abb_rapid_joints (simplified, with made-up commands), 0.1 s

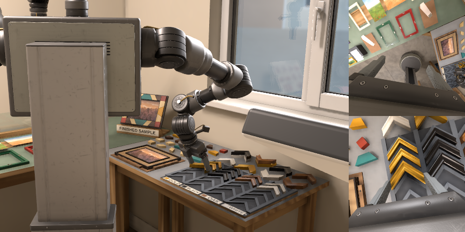R joints 61 49 -103 108 -75 -54 26, 423 -416 33, 28 -36 -89, -80 -60 0, 87. L joints 134 15 -133 76 -74 48 142, 588 236 498, 0 0 -100, 0 -100 0, 110. Torso joints 855. Base. Camera -1146 -184 619, 97 -8 -23, -8 -100 2
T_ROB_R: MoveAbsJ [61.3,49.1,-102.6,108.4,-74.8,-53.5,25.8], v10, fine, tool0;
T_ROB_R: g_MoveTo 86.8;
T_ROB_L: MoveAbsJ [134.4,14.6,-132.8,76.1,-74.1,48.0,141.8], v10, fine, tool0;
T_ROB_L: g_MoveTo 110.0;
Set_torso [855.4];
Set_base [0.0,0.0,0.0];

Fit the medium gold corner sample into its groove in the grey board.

T_ROB_R: MoveAbsJ [61.0,48.9,-102.6,107.8,-74.0,-53.7,25.0], v30, fine, tool0;
T_ROB_R: g_MoveTo 76.8;
T_ROB_L: MoveAbsJ [134.4,14.6,-132.8,76.1,-74.1,48.0,141.7], v10, fine, tool0;
Set_base [-0.3,0.0,0.0];
